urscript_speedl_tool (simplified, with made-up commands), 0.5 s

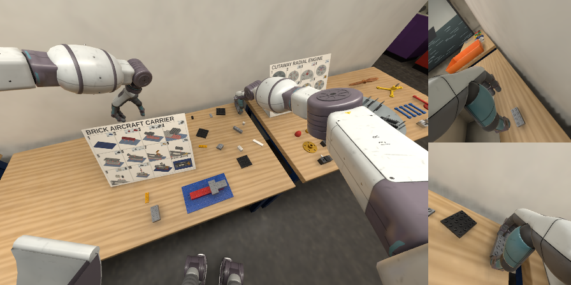R 171 711 797, 0 100 0, -18 0 98, 58, tips 22 19 153, 30 97 155, 6 98 154. L -426 561 575, 0 100 0, 95 0 31, 75, tips 21 -10 153, 30 -106 154, 5 -106 154. Base. Camera 734, 0 81 58, 100 0 0

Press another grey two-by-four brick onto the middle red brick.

right: speedl(in_tool([0.004, -0.006, -0.025, 0.02, 0.00, 0.06]), a=5)
right: rq_move(164)
right: set_thumb([0.000, 0.000, 0.000])
right: set_index([0.000, 0.000, 0.000])
right: set_middle([0.000, 0.000, 0.000])
left: speedl(in_tool([-0.001, 0.000, 0.001, 0.00, 0.00, 0.00]), a=5)
left: rq_move(94)
left: set_thumb([0.000, 0.000, 0.000])
left: set_index([0.000, 0.000, 0.000])
left: set_middle([0.000, 0.000, 0.000])
set_base([0.000, 0.000, 0.000])
